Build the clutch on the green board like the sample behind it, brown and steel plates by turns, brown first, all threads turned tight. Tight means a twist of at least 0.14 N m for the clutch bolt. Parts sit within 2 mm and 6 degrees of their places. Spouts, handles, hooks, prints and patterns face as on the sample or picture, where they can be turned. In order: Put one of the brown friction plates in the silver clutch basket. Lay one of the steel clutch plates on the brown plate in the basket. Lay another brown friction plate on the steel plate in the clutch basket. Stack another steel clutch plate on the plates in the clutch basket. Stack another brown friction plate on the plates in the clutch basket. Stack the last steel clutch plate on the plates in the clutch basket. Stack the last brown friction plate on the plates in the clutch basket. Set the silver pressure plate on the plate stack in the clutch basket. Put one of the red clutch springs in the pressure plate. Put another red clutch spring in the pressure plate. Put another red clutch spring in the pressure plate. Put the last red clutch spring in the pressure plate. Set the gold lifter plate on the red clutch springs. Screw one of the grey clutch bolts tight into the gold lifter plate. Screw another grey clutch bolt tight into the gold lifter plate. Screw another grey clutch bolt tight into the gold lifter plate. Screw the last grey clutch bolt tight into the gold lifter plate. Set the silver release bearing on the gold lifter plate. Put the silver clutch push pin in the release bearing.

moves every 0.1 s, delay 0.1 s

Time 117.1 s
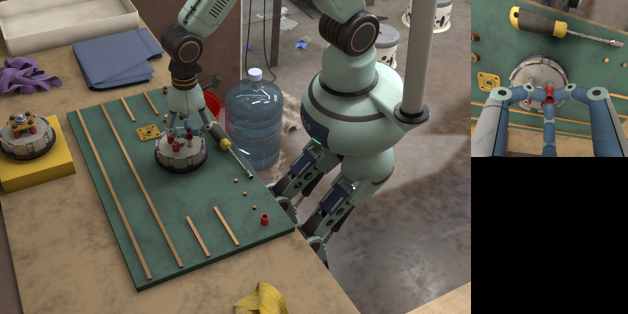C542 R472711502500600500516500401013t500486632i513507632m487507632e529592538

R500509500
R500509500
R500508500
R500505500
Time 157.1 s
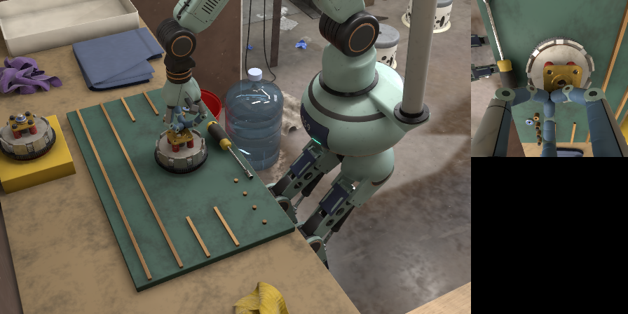C542 R468712511500600500402500521005t500490632i509506632m491505632e528592540

R500500500500556500500
R500500500500556500500
R500500500500555500500
R500500500501556500500
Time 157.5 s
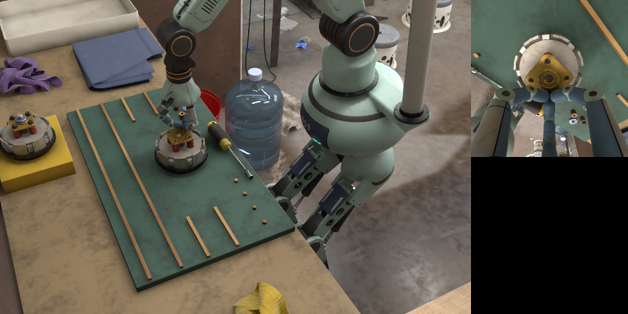C542 R468712511500600499449501586005t500490632i509506632m491505632e527592540

R500500500501555500500
R500500500500551500500
R500500500500532500500
R500500500500512500500
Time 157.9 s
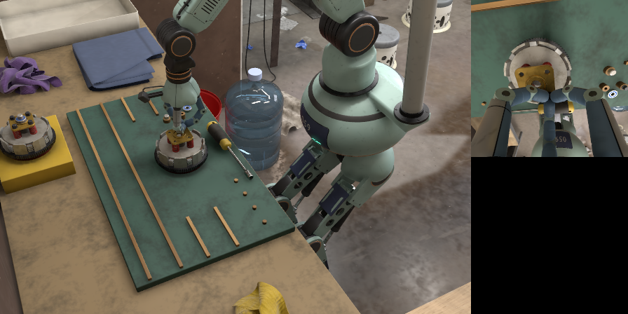C542 R468712511500600499528500596005t500490632i509506632m491505632e527592540

hold
hold
R500500500500498500500t500505496i494494494m508496494
R500500500500495500500t500502499i498498498m503499498
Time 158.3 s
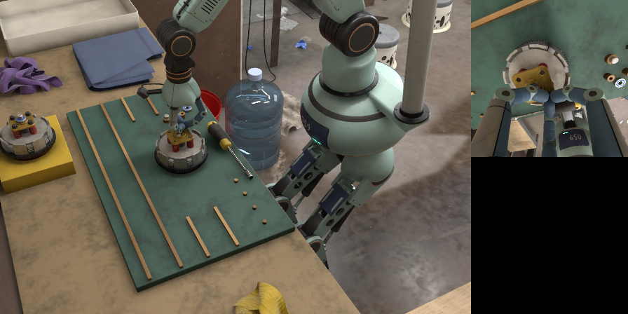C542 R468712511500600499538500593005t500490632i509506632m491505632e527592540

R500500500500485500500t500499500i501501500m499501500
R500500500500473500500t500497500i503502500m497502500
R500501500500460500500t500495500i504502500m496502500
R500501500500449500500
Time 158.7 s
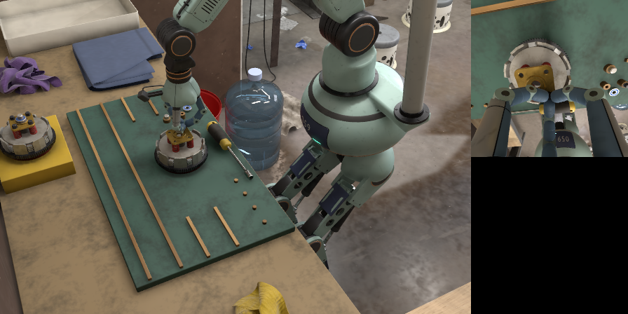C542 R468712511500600500516500599007t500489632i510506632m490505632e527592540

R500500500500445500500m498501500
R500500500499445500500
R500500500499445500500
R500500500500444500500
